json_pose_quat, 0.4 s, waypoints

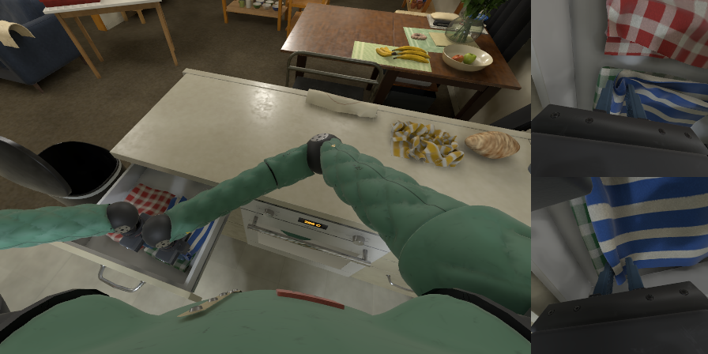R 343 288 808, 0 0 -100, 94 -35 0, 22. L 382 408 808, 0 0 -100, 93 -36 0, 22. Base. Head 0 55. Camera 128 5 1580, 57 0 -82, 0 -100 0
{"right": {"position": [0.343, 0.288, 0.808], "rotation": [0.002, -0.823, -0.569, -0.001], "gripper": 0.022}, "left": {"position": [0.382, 0.408, 0.808], "rotation": [0.001, 0.824, 0.566, -0.002], "gripper": 0.022}, "base": [0.000, 0.000, 0.000], "head": [-0.002, 0.959]}

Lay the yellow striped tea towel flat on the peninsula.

{"right": {"position": [0.326, 0.293, 0.826]}, "left": {"position": [0.365, 0.413, 0.826], "rotation": [0.001, 0.824, 0.566, -0.001]}}
